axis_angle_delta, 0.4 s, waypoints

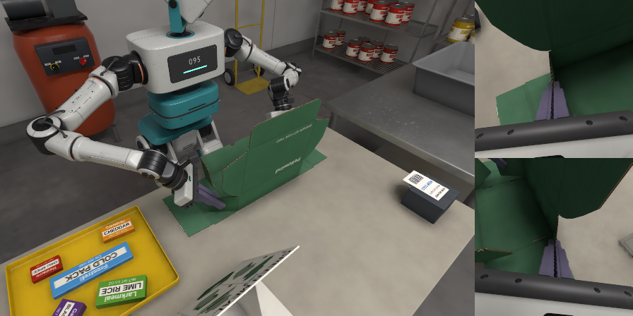R 527 -187 51, 30 58 -76, 83 -56 -10, 2. L 509 164 56, 57 -23 -79, -33 -94 3, 2. Base. Camera 999 -524 734, -58 49 -65, 64 76 1

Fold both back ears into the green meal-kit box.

right position: -1.0 0.8 0.1; rotation: -0.14 0.03 -0.99 12.5; gripper: 0.0
left position: -0.1 -3.0 -0.3; rotation: 0.11 0.02 0.99 29.6; gripper: 0.0
base: 0.0 0.0 0.0
